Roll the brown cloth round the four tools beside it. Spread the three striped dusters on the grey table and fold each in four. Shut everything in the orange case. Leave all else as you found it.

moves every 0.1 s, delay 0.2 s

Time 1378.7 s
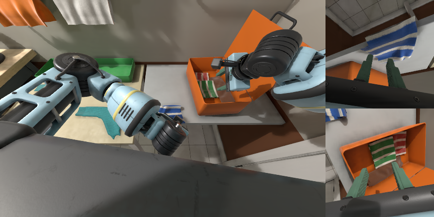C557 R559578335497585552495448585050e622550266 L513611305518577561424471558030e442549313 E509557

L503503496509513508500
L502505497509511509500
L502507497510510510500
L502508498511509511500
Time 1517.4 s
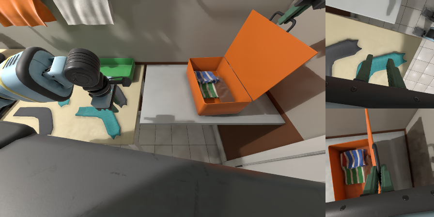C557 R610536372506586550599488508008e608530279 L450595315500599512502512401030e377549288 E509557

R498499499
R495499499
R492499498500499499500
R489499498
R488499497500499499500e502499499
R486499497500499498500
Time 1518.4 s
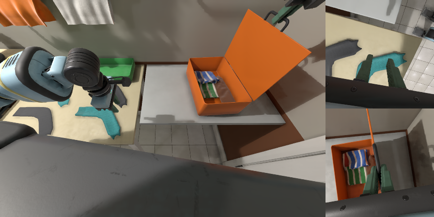C557 R601535370509585552598485508008e608531279 L450595315500599512502512401030e377549288 E509557

R478500497500499497500
R477501497500499497500
R478502497500499497500
R478502497
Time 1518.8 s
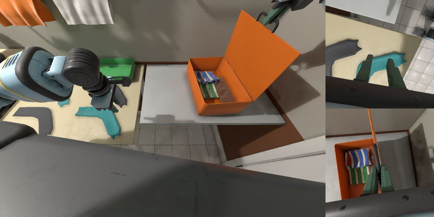C557 R592536369513585552598480508008e606532281 L450595315500599512502512401030e377549288 E509557

R478503497499499498500
R478504497500499497500
R478504497500499497500
R478505497500498497500
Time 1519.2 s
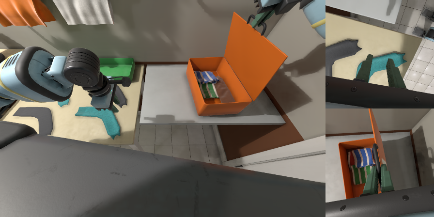C557 R583538369516584552597476508008e602534283 L450595315500599512502512401030e377549288 E509557

R479506497500499497500
R480508498
R479509498499499498500
R480510498499499497500
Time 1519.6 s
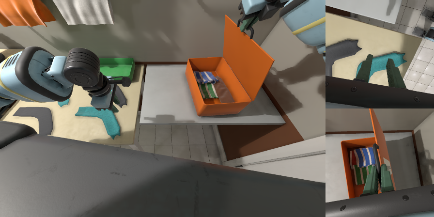C557 R574541368520583552596472508008e599536285 L450595315500599512502512401030e377549288 E509557

R481510498500499497500
R481511498500499497500
R481512498500499497500
R481513498499499498500e492503503
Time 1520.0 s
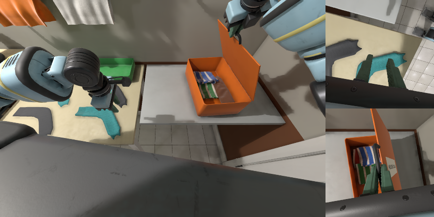C557 R566546367523582553594468508008e595539287 L450595315500599512502512401030e377549288 E509557

R483513498499500498500
R484513498500500497500
R483515498500499497500
R484515498500499497500
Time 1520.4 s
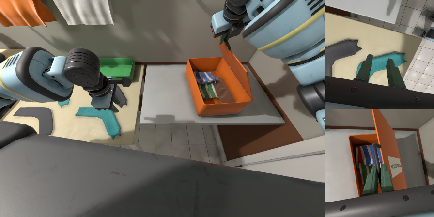C557 R558552367526581553593465508008e592541288 L450595315500599512502512401030e377550288 E509557

R485515498
R485516498499499498500
R486517498499499497500
R486518498499499497500
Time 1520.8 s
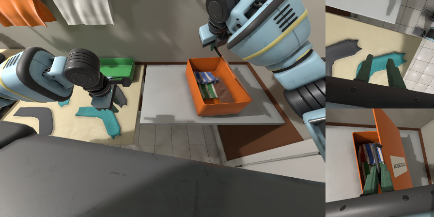C557 R552559366529579553592461508008e588545289 L450595315500599512502512401030e377550288 E509557

R487518498500500497500
R488518498500500497500
R489519498499499497500
R490519499499499498500
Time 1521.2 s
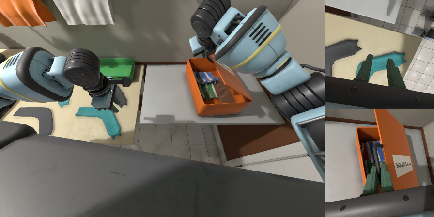C557 R546567365533577554590456507008e584549290 L450595315500599512502512401030e377550288 E509557

R490519499499500498500
R491520499499500497500
R492520499500499497500e495506501
R493519499500499498500
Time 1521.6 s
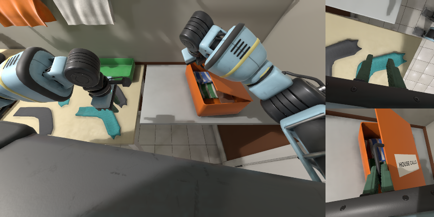C557 R542576365536576554588453507008e580553290 L450595315500599512502512401030e377550289 E509557

R494517499499499498500
R495517499499499498500
R496516499499500498500
R497514499499500498500
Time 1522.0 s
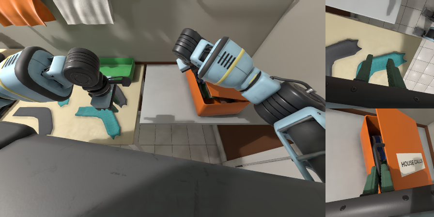C557 R539584365539574554586449507008e579556290 L450595315500599512502512401030e377549288 E509557

R497512499
R497511499499499499500
R498510499
R498509499499500499500
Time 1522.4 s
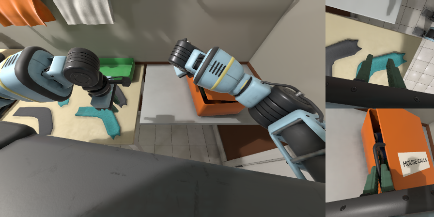C557 R538590365541573554585447507008e577558290 L450595315500599512502512401030e377549288 E509557

R498508499499500499500
R499505499499499499500
R499502499
hold
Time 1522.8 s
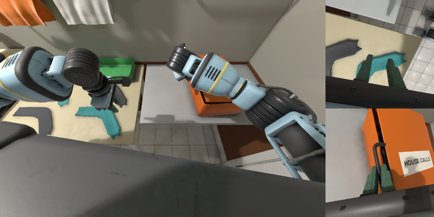C557 R538594365542573554584446507008e576560289 L450595315500599512502512401030e377549288 E509557

R499500499
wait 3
R499500500
R499502500499500500500
R499504500
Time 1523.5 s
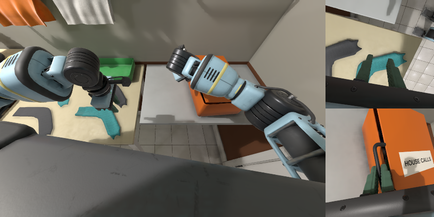C557 R538594365542572554584446507008e576560289 L450595315500599512502512401030e377549288 E509557

R499504500499500499500
R499504500
R499504500
R499505500
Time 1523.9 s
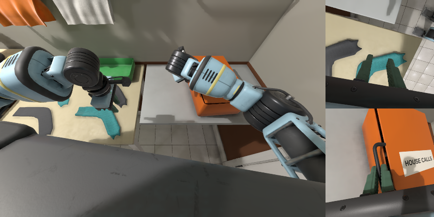C557 R538596365544572554583445507008e575561289 L450595315500599512502512401030e377549288 E509557

R499504500
R500504500499500499500
R500503500
R499503500
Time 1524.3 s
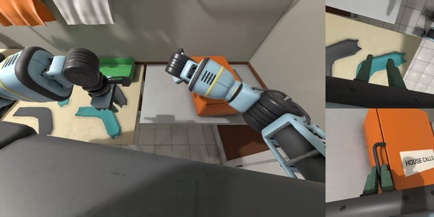C557 R538598365544572554583444507008e575562289 L450595315500599512502512401030e377549288 E509557

R499503500
R499503500
R500502500
R500503500
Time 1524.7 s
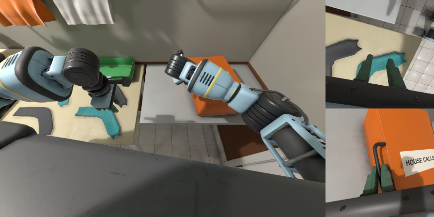C557 R538599365544572554582444507008e574562289 L450595315500599512502512401030e377549288 E509557

R500500500
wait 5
R499500500499499500508
hold
hold
R500500500500500500500
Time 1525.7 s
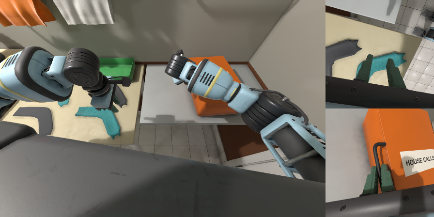C557 R537599365544572554582444508016e574562289 L450595315500599512502512401030e377549288 E509557

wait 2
R500501500
hold
R499499499
R498497498
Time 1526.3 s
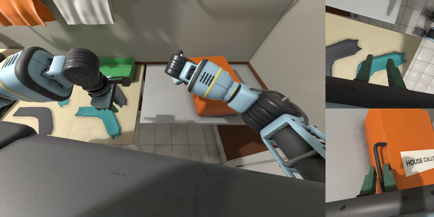C557 R538599365544572554582444508016e574562289 L450595315500599512502512401030e377549288 E509557

R496494496
R495492494
R494490493
R494490492
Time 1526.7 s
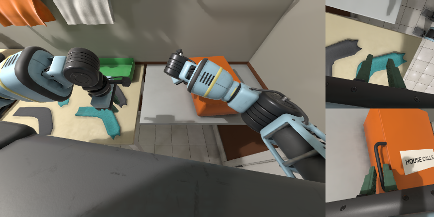C557 R536597363544572554582444508016e574562289 L450595315500599512502512401030e377549288 E509557

R494489491500500500507
R493487489
R492485486500500500513
R491483483
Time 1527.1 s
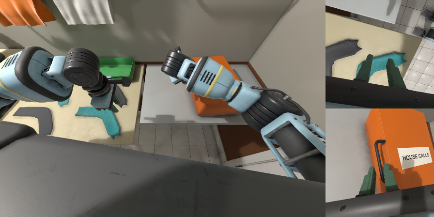C557 R533592359544572554582444508023e574561290 L450595315500599512502512401030e377549288 E509557

R492483482500500501507
R494484480500501503500e504493501
R497486479499501506507e511489501
R499487478498501509500e517489500
